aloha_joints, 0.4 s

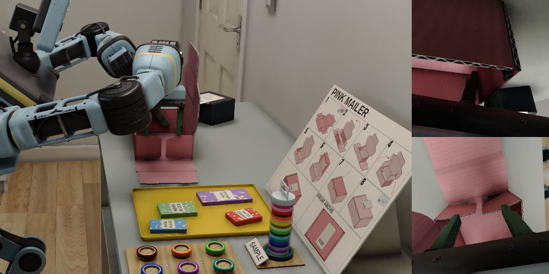R joints 145 22 -86 93 105 -101 -14, 524 -72 82, 0 -2 -100, -100 6 0, 75. L joints 150 38 -100 122 70 -83 81, 558 146 40, 58 4 -81, 5 99 9, 13. Torso joints 203. Base. Camera 330 -1576 599, 19 92 -33, 98 -19 5
[2.612, 0.671, -1.744, 2.131, 1.216, -1.442, 1.413, 0.12, 2.536, 0.383, -1.493, 1.620, 1.841, -1.755, -0.246, 0.68, 0.203, 0.000, 0.000, 0.000]

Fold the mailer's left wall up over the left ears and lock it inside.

[2.577, 0.656, -1.772, 2.131, 1.168, -1.447, 1.435, 0.09, 2.522, 0.387, -1.505, 1.634, 1.824, -1.740, -0.243, 0.68, 0.202, 0.000, 0.000, 0.000]
